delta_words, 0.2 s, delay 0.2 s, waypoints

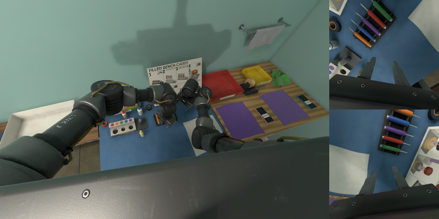R 127 707 443, -5 100 5, -70 -7 71, 44. L 4 707 319, -5 100 5, 70 7 -71, 44. Camera 845, 0 86 51, 100 0 0

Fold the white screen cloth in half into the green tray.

R right 130 near 44 cw 13 L right 104 near 12 cw 13
